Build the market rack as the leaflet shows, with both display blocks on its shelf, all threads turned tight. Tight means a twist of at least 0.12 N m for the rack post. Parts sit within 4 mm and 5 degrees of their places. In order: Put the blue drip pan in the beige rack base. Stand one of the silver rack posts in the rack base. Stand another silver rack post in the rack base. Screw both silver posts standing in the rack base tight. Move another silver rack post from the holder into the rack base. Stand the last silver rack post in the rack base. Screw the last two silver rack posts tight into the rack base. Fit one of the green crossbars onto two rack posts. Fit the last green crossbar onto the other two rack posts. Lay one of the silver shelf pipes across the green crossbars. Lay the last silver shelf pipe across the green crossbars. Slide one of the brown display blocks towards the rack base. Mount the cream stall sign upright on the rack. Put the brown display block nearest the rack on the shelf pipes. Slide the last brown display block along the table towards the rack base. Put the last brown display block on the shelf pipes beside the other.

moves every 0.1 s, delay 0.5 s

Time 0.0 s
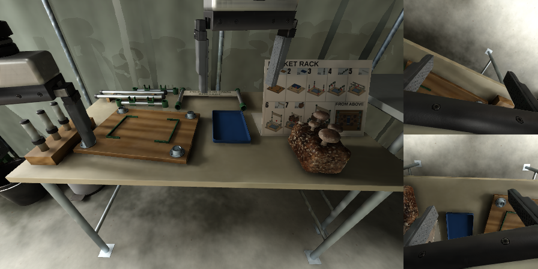C537 R516528319500600500403500476110e582485293 L441545299500600500403500476110e388502252

hold
B500500504
B501500514
B503500528
R499500500 L499500500 B504500541
B505500553
R499500500 L499500499 B505500563
B506501570
R499500500 B507501574
B507500576
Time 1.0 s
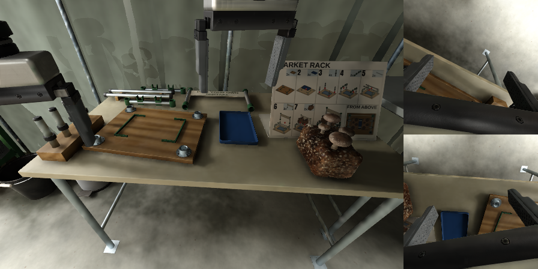C537 R516528319500600500403500476110e581485293 L441545299500600500403500476110e388502252

L500500500 B507500575
B506501570
B506501563
B505500554
B504500543
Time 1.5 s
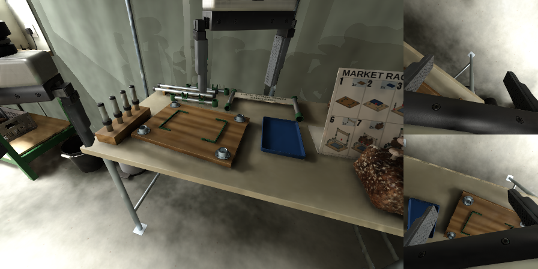C537 R515528319500600500403500476110e581485293 L441545299500600500403500476110e388502252

R501500500 B502500531
L501500500 B501500517
R502500500 L502500501
hold
hold
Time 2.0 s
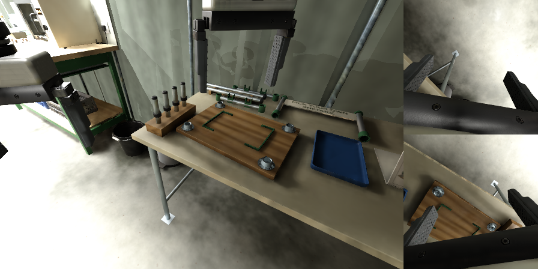C537 R515528319500600500403500476110e582485292 L441545299500600500403500476110e388502253

hold
R509504499500509500460
R520508499500519500460
R529511499500527500460
R533513501500532500469e527506486
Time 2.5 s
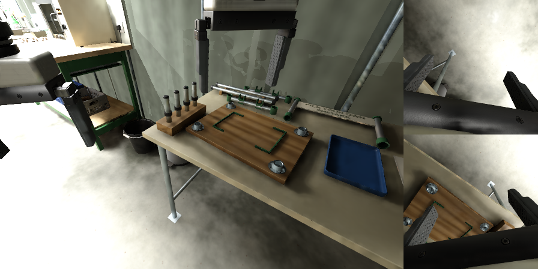C537 R516528319500600500403500476110e582485293 L441545299500600500403500476110e388502252

R535515503500535500500e527508485
R536515505500535500500
R536515507500535500500e527520493
R535515509500535500500
R534515510500536500500e522522495
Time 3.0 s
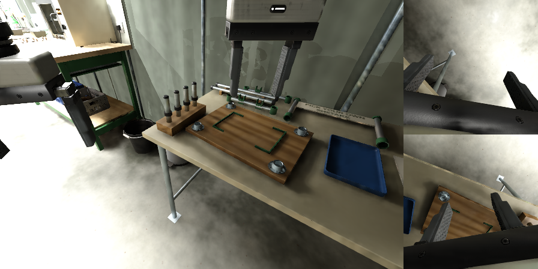C537 R527532319500600500401500513040e591488289 L441545299500600500403500476110e388502252

R533515512500536499500e519523496
R533516514500535499500e517520494
R533516515500535500500e515517493
R532515515500535500500e514521496
R532516516500535500500
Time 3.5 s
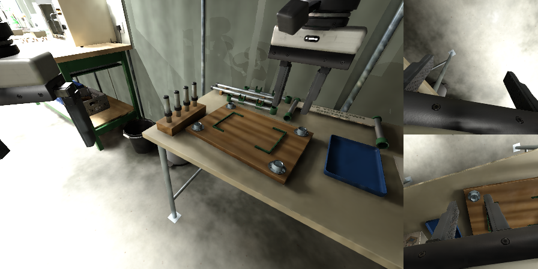C537 R545541323499600500430499571040e605497284 L441545299500600500403500476110e388502252

R531516518500535499500
R531516518500535499500
R530517519500535500500
R530517519501535500500
R529517519501535499500
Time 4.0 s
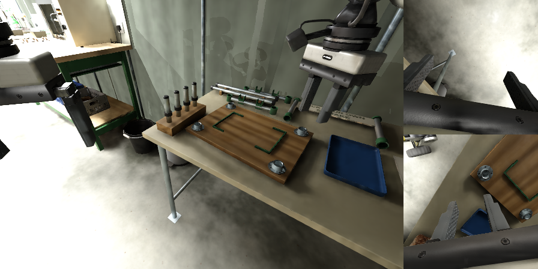C537 R563549331500600500488500599040e613509281 L441545299500600500403500476110e388502252

R529517519500535500500e502512503
R529517520500535500500e501513505
R529518520500535500500e500509505
R528519520501535499500e499507505
R528519519501535499500e498507506
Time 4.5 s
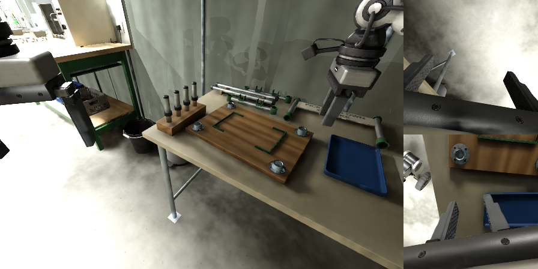C537 R579558341500600500551500586040e616515280 L441545299500600500403500476110e388502252

R528520519500535500500
R527520518500535500500
R526522518500535500500
R526523517501535499500
R525525515501535499500
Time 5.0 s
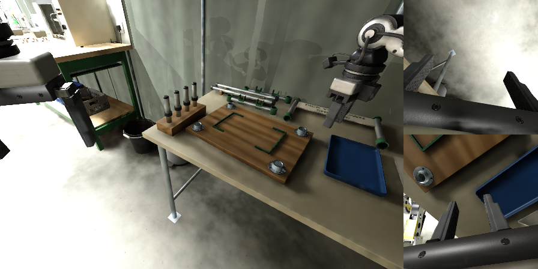C537 R596569353500600500595500531040e616520283 L441545299500600500403500476110e388502252

R523526513501533500500
R518524510500529500500
R513520507500523500500
R506512504500513500500
R502504501
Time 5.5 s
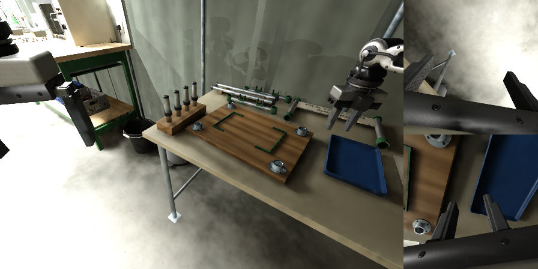C537 R609580361500600500596500473040e612522289 L441545299500600500403500476110e388502252

hold
hold
R500512500501500499500
R500525500
R501533500
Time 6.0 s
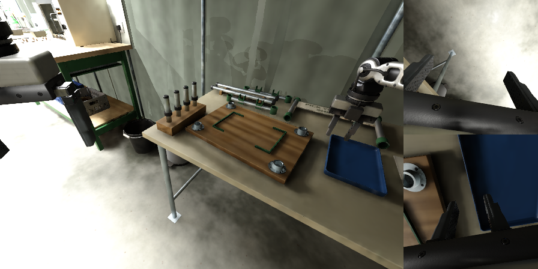C537 R615589364500600499581500442040e610525293 L441545299500600500403500476110e388502252

R501533500
R500527500
R500519500
R500509500
R500503500
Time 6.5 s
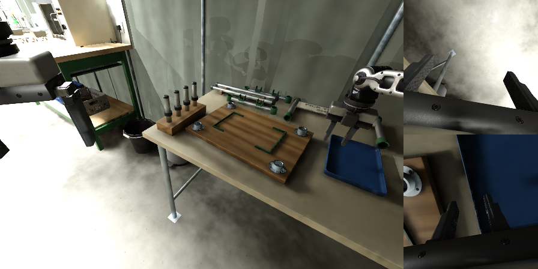C537 R615599364500600500581500442040e610528293 L441545299500600500403500476110e388502252

hold
R500500500500500500460
hold
hold
hold
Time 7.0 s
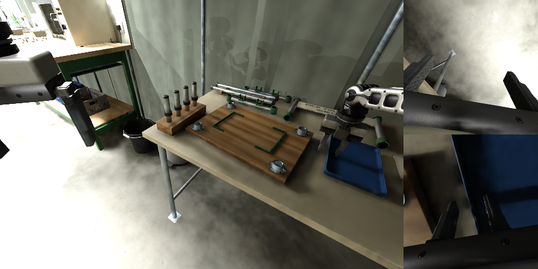C537 R615606364500600500581500442040e609531295 L441545299500600500403500476110e388502252

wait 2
R500490500500499500500
R498479500500497500500
R490468502500491500500
R480464504500484500500
R467467507500479499500
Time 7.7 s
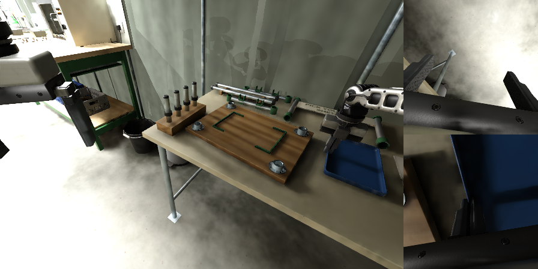C537 R615606364500600500581500442002e609531295 L441545299500600500403500476110e388502252

R457474509500475499500
R450482510499474500500
R447488510499474500500
R446492511500474500500
R445494511500473500500
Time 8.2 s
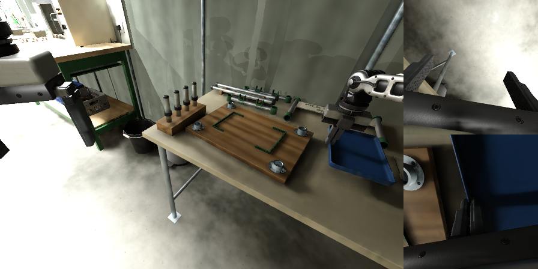C537 R609593365500600501590500457002e609526294 L441545299500600500403500476110e388502252

R445496511500473500500
R445497511500474500500e470495520
R445498512500474500500e466496520
R446501511500474500500e464499519
R447505511500474500500
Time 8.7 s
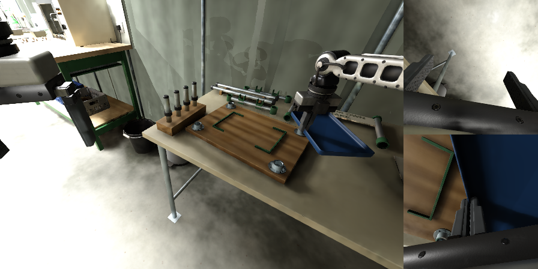C537 R579585371500600501600500509002e599522302 L441545299500600500403500476110e388502252

R451509511501475500500
R460514508501478500500
R472516506501483500500
R485510504500490500500
hold
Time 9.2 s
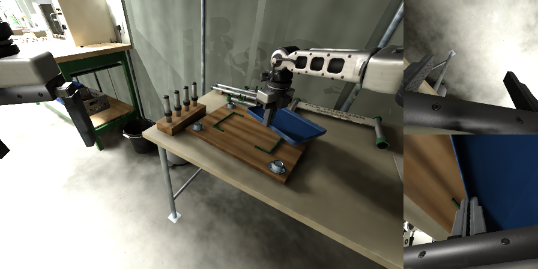C537 R550585377499600500583501555002e581522313 L441545299500600500403500476110e388502252

R500499500
hold
R501500500501500499500
hold
R500501500
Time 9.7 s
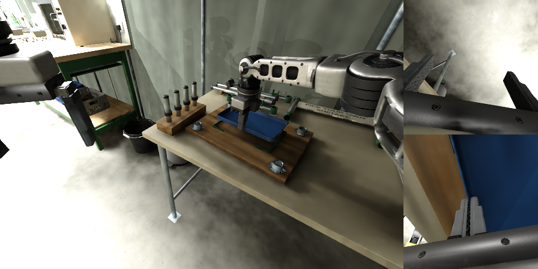C537 R536591380499600500566501575002e570526317 L441544299500600500403500476110e388502252

R500504500
R500509500499500500500
R500512500
R499513500
R500514500501500500500
